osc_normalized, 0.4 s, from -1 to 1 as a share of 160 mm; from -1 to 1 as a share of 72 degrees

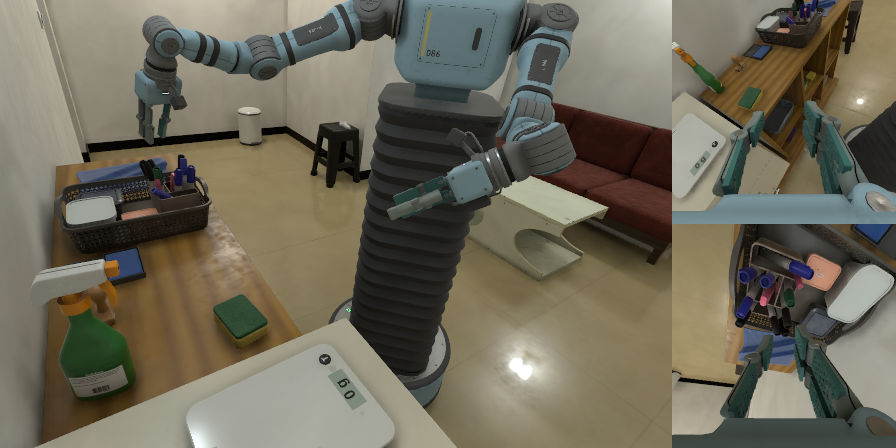R 326 -669 1069, -13 -37 -92, 92 -38 2, 28. L 505 -55 1067, -5 -80 -60, -96 21 -20, 50. Camera 1075 -71 1349, -85 -15 -51, -22 97 8

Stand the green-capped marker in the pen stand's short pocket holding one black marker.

[-0.004, 0.004, 0.015, 0.000, 0.000, 0.000, 0.54, 0.000, 0.000, 0.000, 0.000, 0.000, 0.000, 0.17]
